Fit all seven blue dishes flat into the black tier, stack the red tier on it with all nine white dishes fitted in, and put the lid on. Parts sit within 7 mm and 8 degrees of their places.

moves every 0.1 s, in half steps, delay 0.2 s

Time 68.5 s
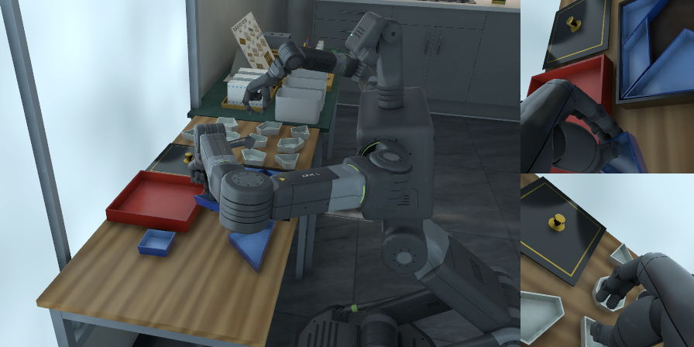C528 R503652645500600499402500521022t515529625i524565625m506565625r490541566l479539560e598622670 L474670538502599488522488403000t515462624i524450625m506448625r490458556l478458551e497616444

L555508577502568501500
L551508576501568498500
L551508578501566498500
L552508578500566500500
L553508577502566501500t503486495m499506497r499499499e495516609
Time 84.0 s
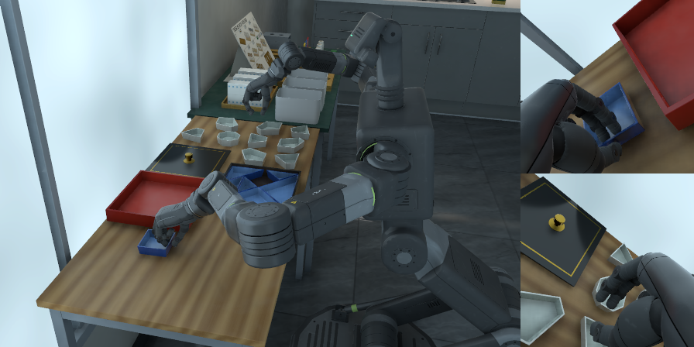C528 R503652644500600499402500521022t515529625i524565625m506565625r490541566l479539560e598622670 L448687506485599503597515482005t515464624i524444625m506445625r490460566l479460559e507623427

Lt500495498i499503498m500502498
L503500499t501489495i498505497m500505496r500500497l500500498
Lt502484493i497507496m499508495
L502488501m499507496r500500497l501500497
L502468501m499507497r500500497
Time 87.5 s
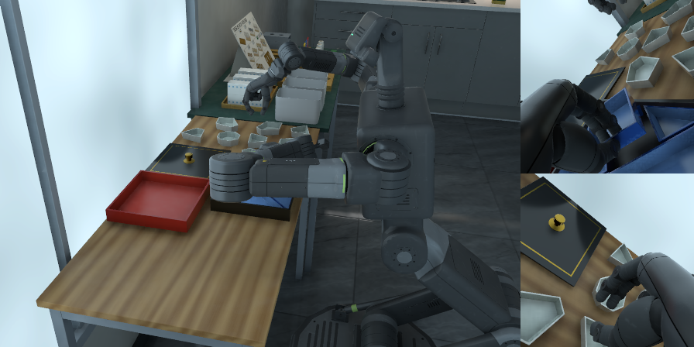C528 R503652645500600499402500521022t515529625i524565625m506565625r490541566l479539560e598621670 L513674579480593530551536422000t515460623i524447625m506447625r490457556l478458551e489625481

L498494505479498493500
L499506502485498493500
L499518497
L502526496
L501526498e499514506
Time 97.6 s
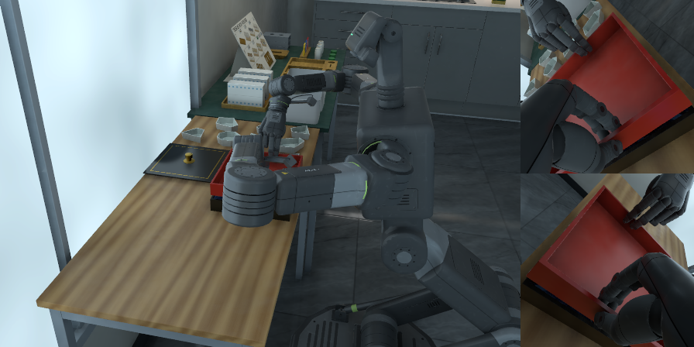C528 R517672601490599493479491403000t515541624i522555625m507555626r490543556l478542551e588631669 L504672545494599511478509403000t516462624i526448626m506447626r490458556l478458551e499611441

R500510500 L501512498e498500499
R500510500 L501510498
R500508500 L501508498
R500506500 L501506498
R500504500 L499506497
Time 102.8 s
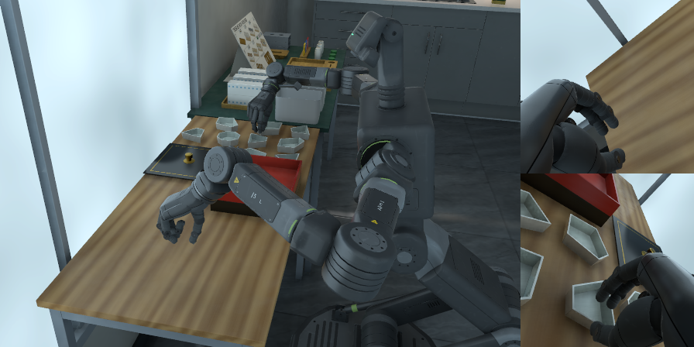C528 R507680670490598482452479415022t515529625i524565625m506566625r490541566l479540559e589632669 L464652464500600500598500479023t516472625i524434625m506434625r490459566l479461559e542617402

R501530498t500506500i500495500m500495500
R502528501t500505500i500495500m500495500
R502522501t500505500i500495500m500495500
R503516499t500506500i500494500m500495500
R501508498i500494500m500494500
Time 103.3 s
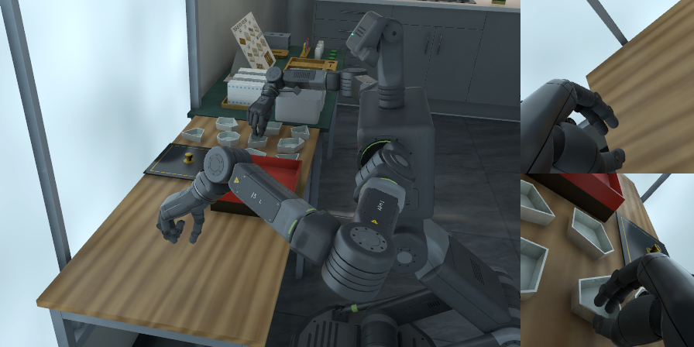C528 R507685670490598482452479415006t515537625i524558626m506558626r490541566l479540559e588633669 L464652464500600500598500479023t516472625i524434625m506434625r490459566l479461559e542617402

Rt500504499i499498499m500498499
Rt501510496i498496497m500497497r500500498l500500499
Rt502515494i498495497m499495496r500500497l500500497
Rt502516494i499493497m499494497
Rt502514495r500500497l501500498
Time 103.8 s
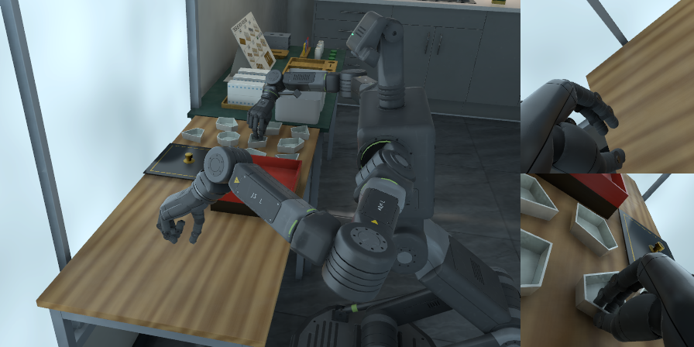C528 R507687670489598482452479415000t515540625i524555626m506555625r490541566l479540559e588634669 L464652464500600500598500479023t516472625i524434625m506434625r490459566l479461559e542617402

Rm500493497r500500497l501501498
R500488496l501501498
R500468489r500500497l500500498
R497444477l500500498
R494426460497500501500
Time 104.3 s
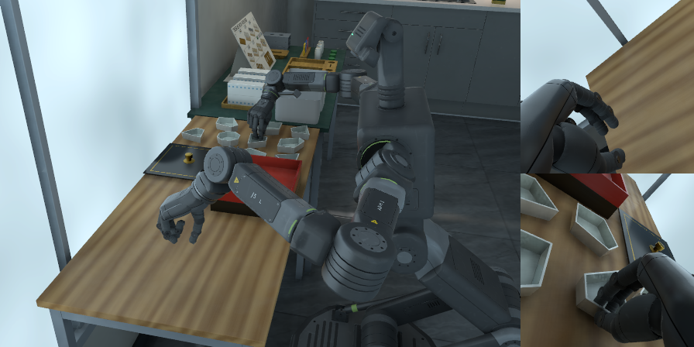C528 R507687670490598482452479415000t515541624i524555625m506555625r490541561l479540555e588634669 L464652464500600500598500479023t516472625i524434625m506434625r490459566l479461559e542617402

R489422438497502503500r500501497l500501498
R485430416495504502500
R481440401
R480448392495502502500
R479452392495504502500r499501499l500501499
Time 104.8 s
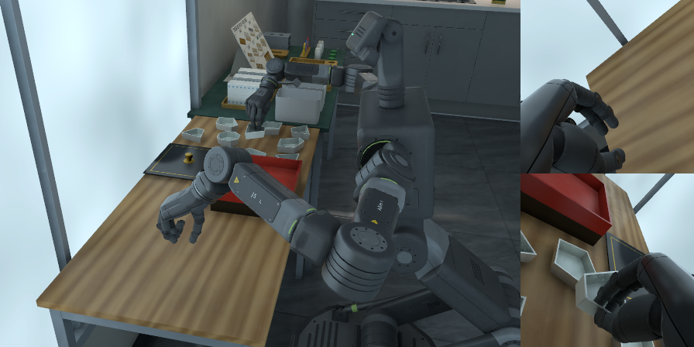C528 R504671657488597480451477416000t515541624i524555625m506555625r490541557l479541552e592630669 L464652464500600500598500479023t516472625i524434625m506434625r490459566l479461559e542617402

R479452390494504504500
R478458387494504504500
R478468387496504505500e478498499
R477482386496504505500e472502498
R478496383494504504500e462504496
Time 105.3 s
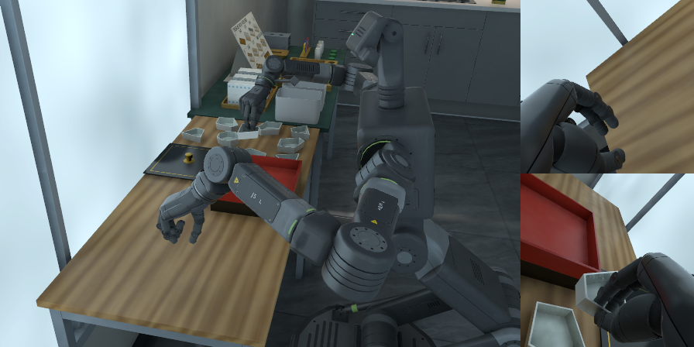C528 R499661631486596477449474418000t515541624i524555625m506555625r490542556l478542551e592629669 L464652464500600500598500479023t516472625i524434625m506434625r490459566l479461559e542617402

R478506383
R478512383494504504500
R479514385
R480518388496504505500
R483516402496502505500
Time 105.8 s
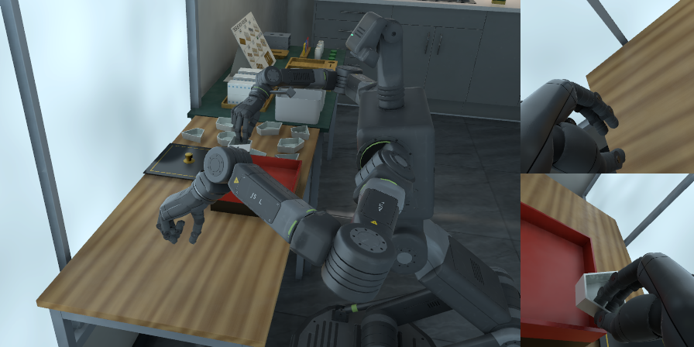C528 R493661604483595475447470421000t515541624i524555625m506555625r490542556l478542551e582631668 L464652464500600500598500479023t516472625i524434625m506434625r490459566l479461559e542617402

R487512422497502503500
R492508450497502501500
R498502475
hold
hold
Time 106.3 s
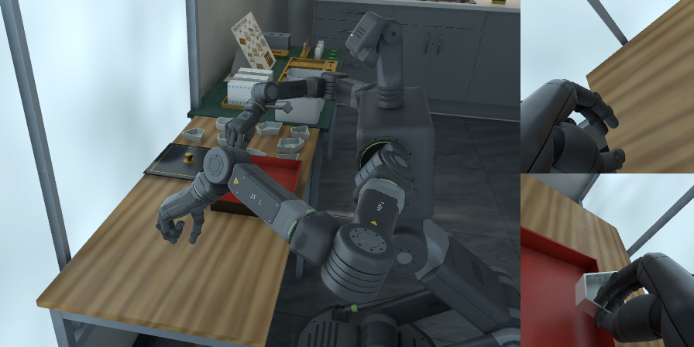C528 R489665585482594473446467422000t515541624i524555625m506555625r490542556l478542551e571635665 L464652463500600500598500479023t516472625i524434625m506434625r490459566l479461559e542617402

hold
hold
hold
R501498503
R501500503
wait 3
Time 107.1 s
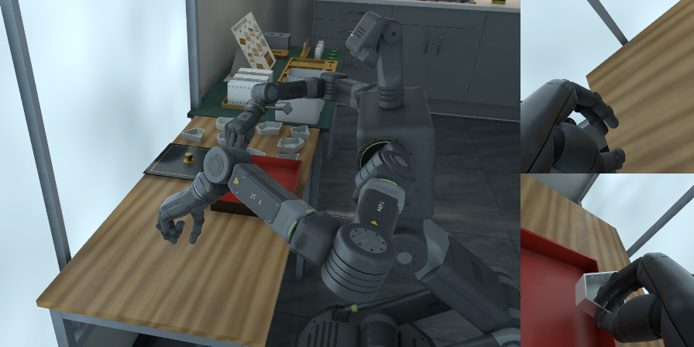C528 R489665585481594473446467422000t515541624i524555625m506555625r490542556l478542551e570636665 L464652463500600500598500479023t516472625i524434625m506434625r490459566l479461559e542617402

R502504501508502497500
R502514501517502492500
R503524499515502491500
R502530501e491500496
R504534502e501506498
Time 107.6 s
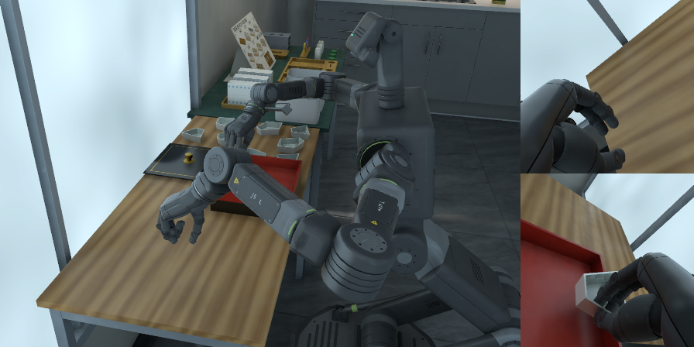C528 R489667585484596479445473421000t515541624i524555625m506555625r490542556l478542551e569635664 L464652464500600500598500479023t516472625i524434625m506434625r490459566l479461559e542617402

R504530502e504506500
R504526502
R502520501
R502516501
R503510499
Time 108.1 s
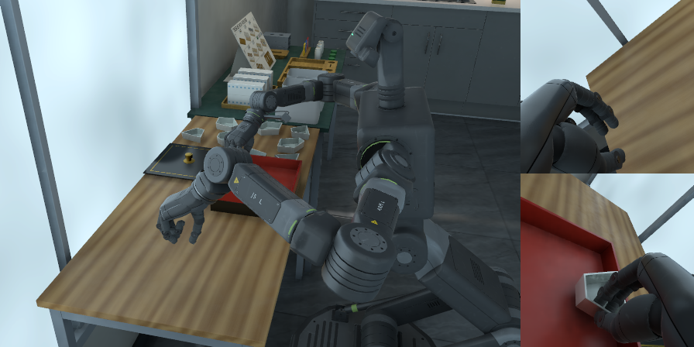C528 R489675585485597480444476421000t515541624i524555625m506555625r490542556l478542551e568636664 L464652464500600500598500479023t516472625i524434625m506434625r490459566l479461559e542617402

R502504501
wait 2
Rt501507498i499496499m500496499
R502498501t500499500i500499500m500499500
Ri500501500m500501500
R502496501t500499500i500502500m500502500
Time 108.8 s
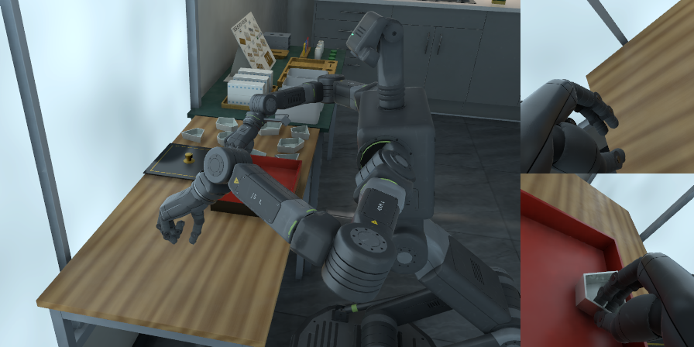C528 R489677585485597480444475421000t515541625i524555626m507555626r490542556l478542551e568637664 L464652463500600500598500479023t516472625i524434625m506434625r490459566l479461559e542617402

Rt500499500i500503500m500503500
R502490501t500497500i500503500m500503500
R502476501t500491500i500508500m500508500r500500503l500498503
R504458502t500490500r500499504l500499503
R508446506502502501500i499505500r501497505l501498505
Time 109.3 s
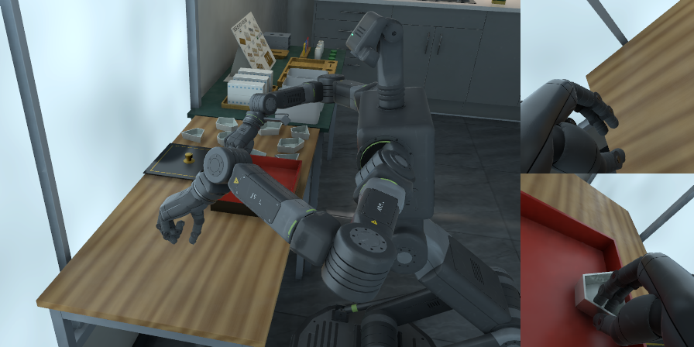C528 R489676585485597480444475421006t515538625i524559626m507559626r490542556l478542551e568637664 L464652464500600500598500479023t516472625i524434625m506434625r490459566l479461559e542617402

R519446517505506498500r500499505l500500503
R539458540510514493500r500500504l500500503
R561472560512520488500r500501503l500500502
R573486577516526485500r500500502
R578492581516526483500r500500502l500500501
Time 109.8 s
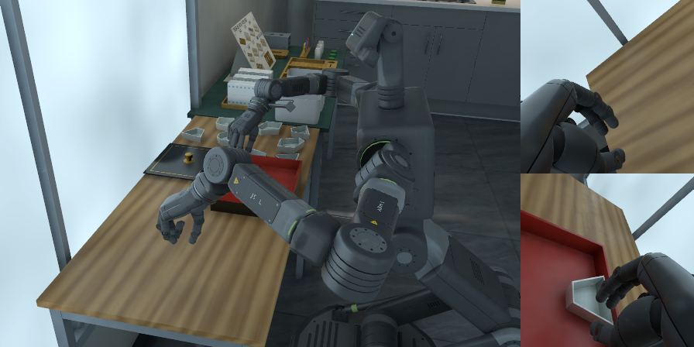C528 R494665590487598485439480423021t515529625i524565626m507565626r490540564l478540557e571632666 L464652463500600500598500479023t516472625i524434625m506434625r490459566l479461559e542617402

R578500581517526481500l500500501
R577504578515526481500
R570516573515524482500
R563526566512522483500l501499501
R553550557509518484500
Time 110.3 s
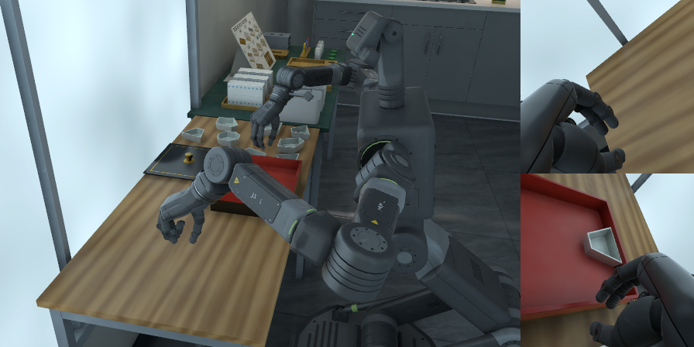C528 R512665609498600499422498437021t515529625i524565626m507565626r490541566l478540558e592626670 L464652464500600500598500479023t516472625i524434625m506434625r490459566l479461559e542617402

R544566548508516488500
R536566538507512490500
R527552528505510494500
R515528516
R506510507501502498500
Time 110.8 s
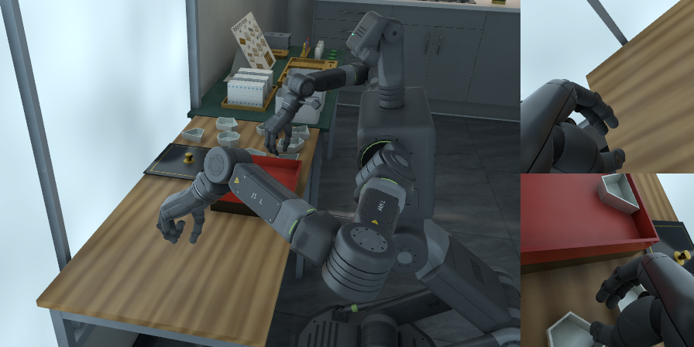C528 R523678621509599506415511448021t515529625i524565626m507565626r490540566l479539559e606623669 L464652464500600500598500479023t516472625i524434625m506434625r490459566l479461559e542617402

hold
hold
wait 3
R499498497
hold
hold
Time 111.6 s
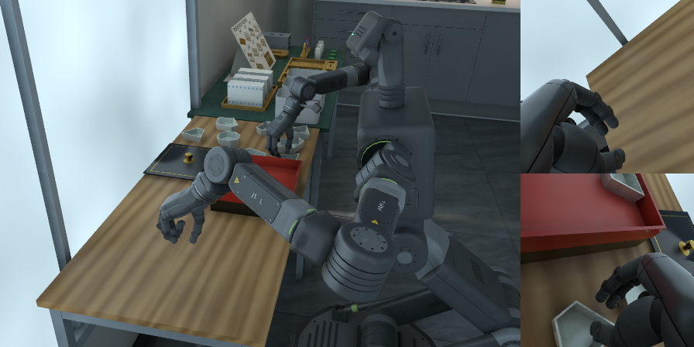C528 R525680623511599506414512450021t515529625i524565626m507565626r490540566l479539559e608622669 L464652464500600500598500479023t516472625i524434625m506434625r490459566l479461559e542617402

hold
R500510500t500504500i500497500m500496500
R500524500t500506500i500494500m500494500
R500532500t500506500m500494500
R500530500t500506500i500494500m500494500
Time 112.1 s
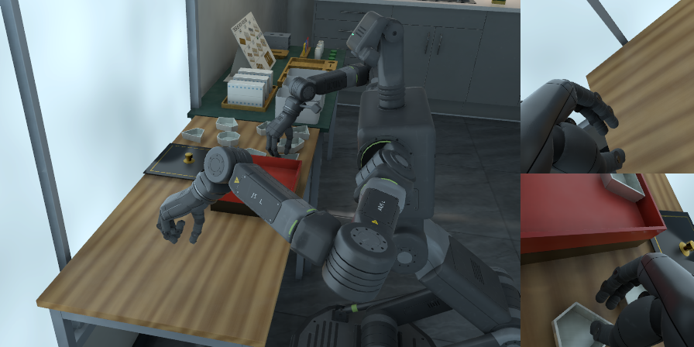C528 R524681622511599506414512450018t515531625i524563626m507563626r490540566l479539559e608622669 L464652464500600500598500479023t516472625i524434625m506434625r490459566l479461559e542617402

R500524500t500505500i500494500m500494500
R500516500t500505500i500494500m499494500
R500508500t500506499i500494499m499494499
Rt500503499i500498499m500498499
R502502501t501509496i499497498m500497497r500500498l500500499
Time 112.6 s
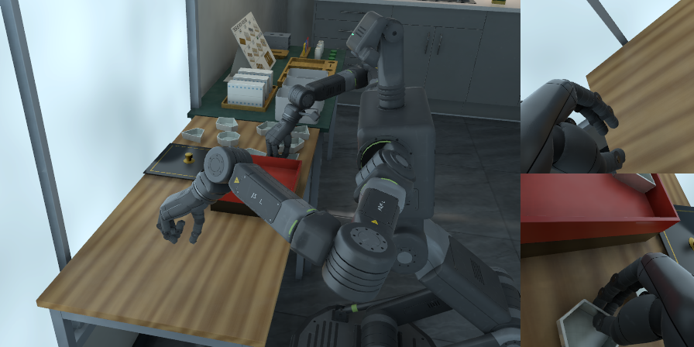C528 R524687622511599506414512450001t515538625i524554626m506554626r490540566l479539559e607623669 L464652464500600500598500479023t516472625i524434625m506434625r490459566l479461559e542617402

Rt501514495i498495498m500494497r500500497l500500497
Rt501515495i498494498m499494497l501500497
Rr500500497
Rt501513495m499493497r500500497l501501498
R499490497i499493497l500500498
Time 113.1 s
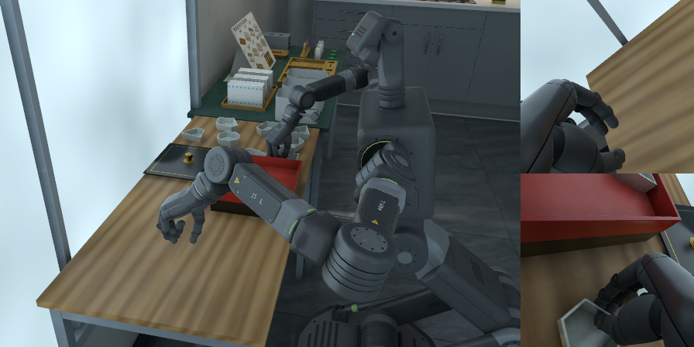C528 R524687622511599506414512450000t515540624i523553625m506553625r490540563l479539557e607623669 L464652464500600500598500479023t516472625i524434625m506434625r490459566l479461559e542617402

R496470494500502500500t502513495r500500497l500500498
R486444483500506500500l500500498
R476420470500510500500
R469406457500514500500i499494498m500494497r500501497l500501498
R464402453500516500500e428502505
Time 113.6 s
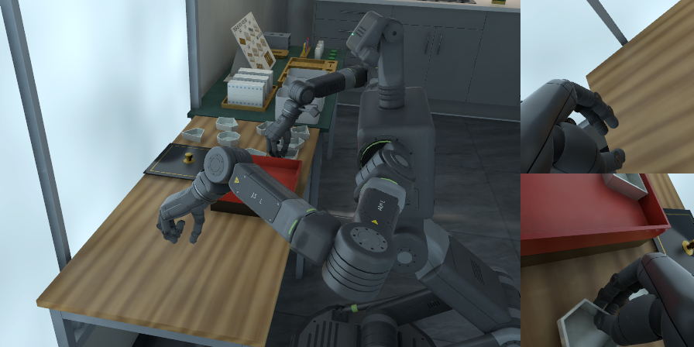C528 R523681620511599506413512452000t515540624i524553625m506553625r490540559l479540553e606623669 L464652464500600500598500479023t516472625i524434625m506434625r490459566l479461559e542617402

R458418446500518500500
R454446437500522500500
R445478427500526500500r499501499l500501499
R438498419500528500500
R440506423500526500500
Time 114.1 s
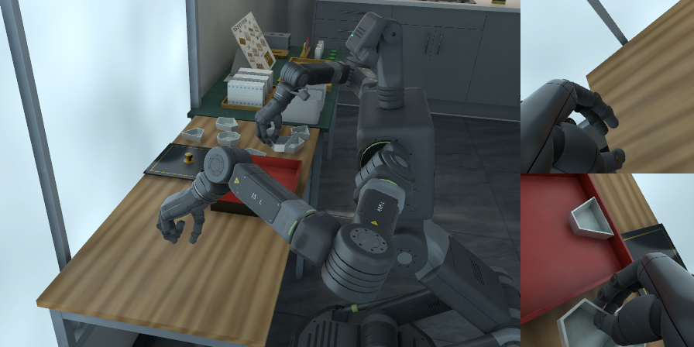C528 R513663608512599504407512465000t515540624i524553625m507553625r490541557l478541552e588624669 L464652464500600500598500479023t516472625i524434625m506434625r490459566l479461559e542617402

R452508437500522500500
R471506458500516500500
R488502479r500501500
R498500495
hold
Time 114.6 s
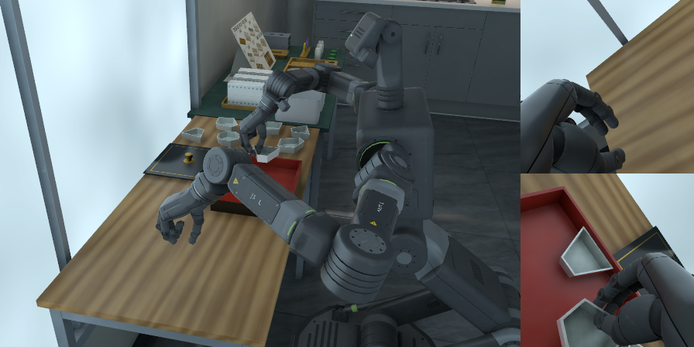C528 R502665593513599502402513482000t515540624i524553625m507553625r490542556l478542551e562627663 L464652463500600500598500479023t516472625i524434625m506434625r490459566l479461559e542617402

hold
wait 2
R504498502
hold
hold
R504498502
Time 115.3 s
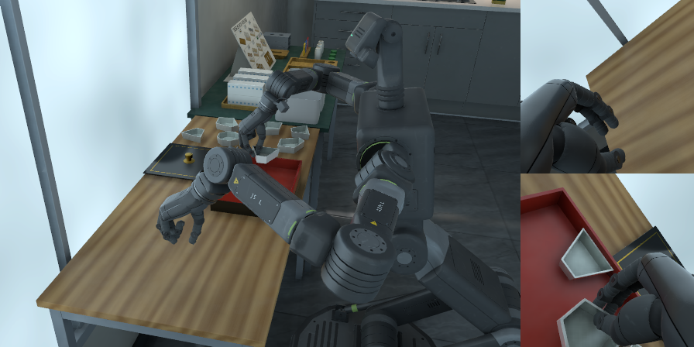C528 R502665593513599502402513483000t515540624i524553625m507553625r490543556l478542551e561628662 L464652463500600500598500479023t516472625i524434625m506434625r490459566l479461559e542617402

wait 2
R502504501
R504512502501498503500
R504524502
R504530502
R502532501
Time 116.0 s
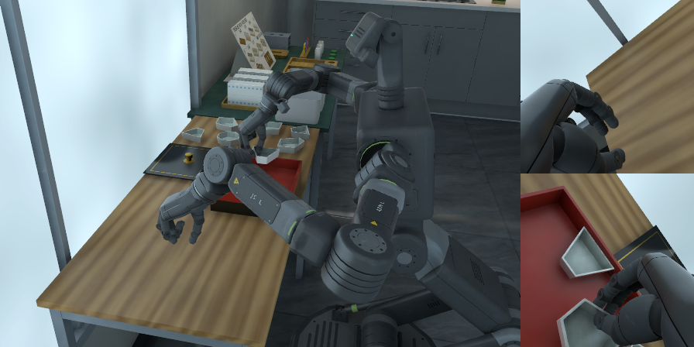C528 R502666593512599502402512482000t515540624i524553625m507553625r490543556l478542551e562628663 L464652463500600500598500479023t516472625i524434625m506434625r490459566l479461559e542617402

R503532499
R503526499
R502520501
R502514501
R502510501
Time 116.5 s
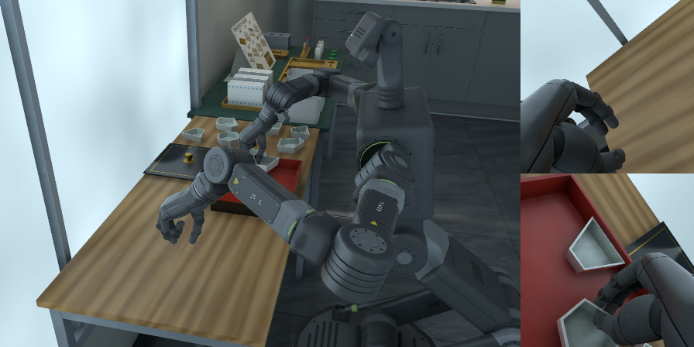C528 R502674593512599503402512482000t515540624i524553625m507553625r490543556l478542551e563632663 L464652463500600500598500479023t516472625i524434625m506434625r490459566l479461559e542617402

R502506501
hold
hold
hold
Rt501507498i499497499m499497499
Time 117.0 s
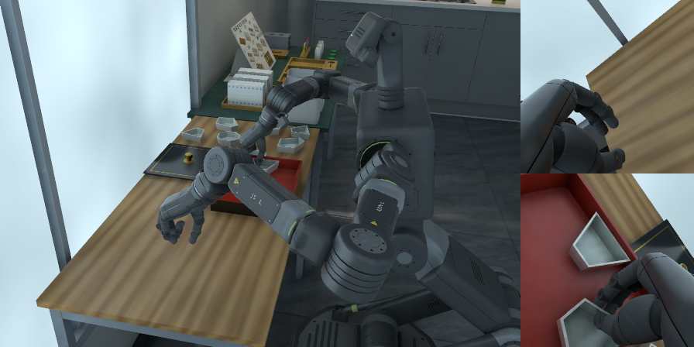C528 R502676593511599503402512482000t515540624i524553625m507553625r490543556l478542551e563633663 L464652463500600500598500479023t516472625i524434625m506434625r490459566l479461559e542617402

R502496501t500499500i500499500m500499500
Ri500501500m500501500
R502494501t500499500i500502500m500502500
Rt500499500i500503500m500503500e500490500
R502492501t500498500i500503500m500503500
R504478502t500492500i500508500m500509500r500499502l500499503
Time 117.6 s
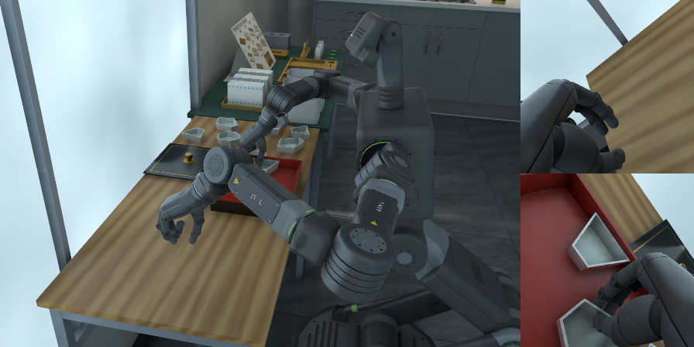C528 R502676593511599503402512482002t515537625i524555626m506555626r490543556l478542551e563633663 L464652463500600500598500479023t516472625i524434625m506434625r490459566l479461559e542617402

R503464503t500492500i500509500m500509500r500498506
R500452511l501498506
R496454524
R487462553r500500502l500500503
R481474581t500499500r500500502l500500502
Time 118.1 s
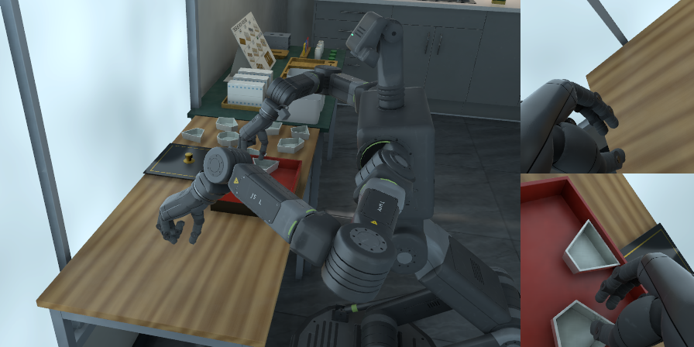C528 R502669594511599503402512482021t515529625i524565626m507565626r490541562l478540556e563629663 L464652463500600500598500479023t516472625i524434625m506434625r490459566l479461559e542617402

R475488599r500500502
R474496602r500500502
R479514591r500500502l501500501
R483532576
R485552563500500500500
